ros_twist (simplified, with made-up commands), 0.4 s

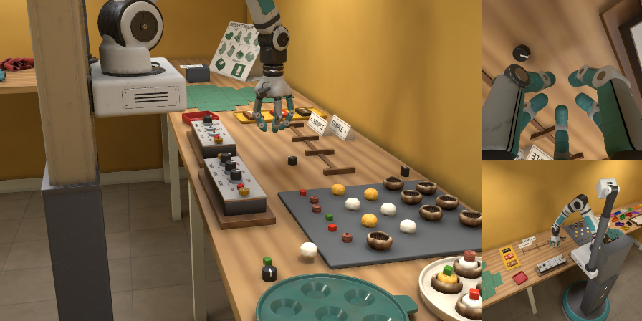R 462 190 103, -1 1 -100, -1 100 1, 37, tips 0 -26 147, 26 -8 146, 16 22 147, -16 22 146, -25 -8 146. Base. Camera -33 -1287 528, 25 91 -32, 96 -26 -1

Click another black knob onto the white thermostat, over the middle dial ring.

twist: {linear: {x: 0.095, y: -0.137, z: -0.102}, angular: {x: -0.01, y: 0.00, z: -0.01}}
gripper: {position: 0.037}
thumb: {thumb_x: 0.000, thumb_y: 0.000, thumb_z: 0.000}
index: {index_x: 0.000, index_y: 0.000, index_z: 0.000}
middle: {middle_x: 0.000, middle_y: 0.000, middle_z: 0.000}
ring: {ring_x: 0.000, ring_y: 0.000, ring_z: 0.000}
little: {little_x: 0.000, little_y: 0.000, little_z: 0.000}
cmd_vel: {linear: {x: 0.000, y: 0.000}, angular: {z: 0.000}}
